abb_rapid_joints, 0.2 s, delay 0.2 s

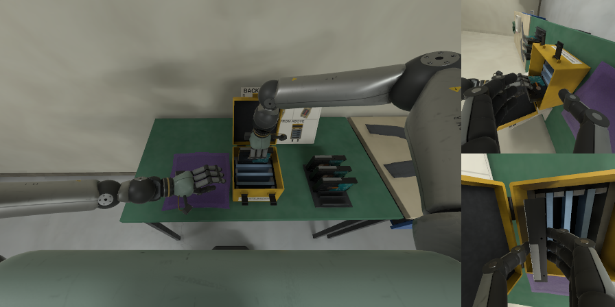R joints 97 24 -114 99 -66 -6 -17, 552 -108 968, 16 0 -99, -99 -1 -16, 20, tips 0 -19 144, 23 19 146, 0 19 146, -23 19 146. L joints 68 68 -119 130 7 2 49, 384 55 1008, 29 -88 -38, -12 36 -92, 69, tips 0 44 145, 23 -43 146, 0 -43 147, -23 -43 146. Torso joints 838. Base. Head 0 55. Camera 128 2 1554, 57 0 -82, 0 -100 0
T_ROB_R: MoveAbsJ [96.7,24.0,-113.7,98.5,-66.0,-5.9,-16.6], vmax, fine, tool0;
T_ROB_R: g_MoveTo 20.3;
T_ROB_R: Set_thumb [0.0,-18.7,143.8];
T_ROB_R: Set_index [23.0,19.4,146.1];
T_ROB_R: Set_middle [0.0,19.3,146.2];
T_ROB_R: Set_ring [-23.0,19.2,146.2];
T_ROB_L: MoveAbsJ [68.2,68.4,-118.8,130.4,7.2,1.7,49.2], vmax, fine, tool0;
T_ROB_L: g_MoveTo 68.9;
T_ROB_L: Set_thumb [0.0,43.9,144.5];
T_ROB_L: Set_index [23.0,-42.5,146.4];
T_ROB_L: Set_middle [0.0,-42.7,146.6];
T_ROB_L: Set_ring [-23.0,-42.8,146.2];
Set_torso [838.5];
Set_base [0.0,0.0,0.0];
Set_head [0.0,55.0];

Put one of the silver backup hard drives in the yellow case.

T_ROB_R: MoveAbsJ [95.7,23.9,-114.1,98.6,-65.4,-6.9,-16.5], vmax, fine, tool0;
T_ROB_R: g_MoveTo 5.4;
T_ROB_R: Set_thumb [0.0,5.4,132.8];
T_ROB_R: Set_index [23.0,3.5,140.2];
T_ROB_R: Set_middle [0.0,3.4,140.4];
T_ROB_R: Set_ring [-23.0,3.2,140.2];
T_ROB_L: g_MoveTo 69.3;
T_ROB_L: Set_thumb [0.0,43.7,144.5];
T_ROB_L: Set_middle [0.0,-42.3,146.6];
T_ROB_L: Set_ring [-23.0,-42.4,146.2];
Set_base [0.1,-0.1,0.0];
